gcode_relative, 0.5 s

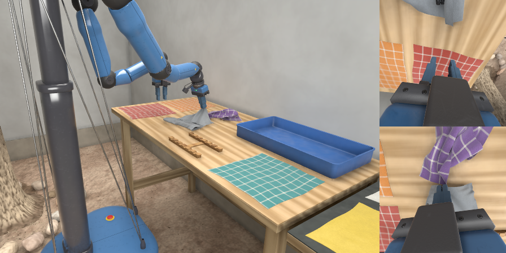R 637 44 78, 29 0 -96, 15 -99 4, 2. L 457 212 111, -1 0 -100, -100 0 1, 32. Base. Camera -263 -1201 478, 52 79 -32, 84 -54 1

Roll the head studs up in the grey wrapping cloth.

T1 G91 G1 X6.6 Y4.1 Z-22.2 A-0.3 B0.1 C2.0 S0.0
